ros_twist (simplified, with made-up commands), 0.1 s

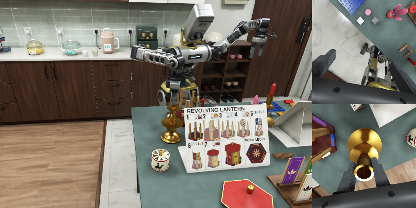R 478 -371 240, -1 1 -100, 84 -54 -1, 31. L 303 364 373, 0 0 -100, 25 -97 0, 110. Base. Camera 1336 -893 746, -79 39 -47, 42 90 3

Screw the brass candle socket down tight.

right_twist: {linear: {x: 0.000, y: 0.000, z: 0.000}, angular: {x: 0.00, y: 0.00, z: -1.12}}
right_gripper: {position: 0.000}
left_twist: {linear: {x: 0.000, y: 0.000, z: 0.000}, angular: {x: 0.00, y: 0.00, z: 0.00}}
left_gripper: {position: 0.110}
cmd_vel: {linear: {x: 0.000, y: 0.000}, angular: {z: 0.00}}
